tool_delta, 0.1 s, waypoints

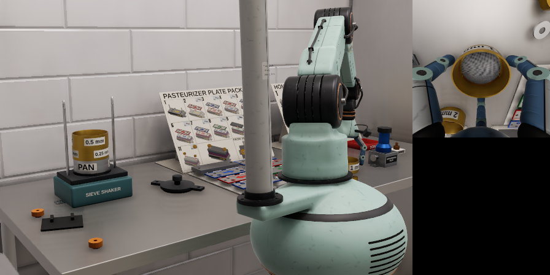R 470 426 1684, -1 100 -1, -100 -1 -10, 101, tips 0 -61 147, 50 29 147, -49 28 147. Base. Camera 460, 0 20 98, 100 0 0

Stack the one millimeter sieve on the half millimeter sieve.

R500500500501499500495t500505500i500501500m502499500 B500500500
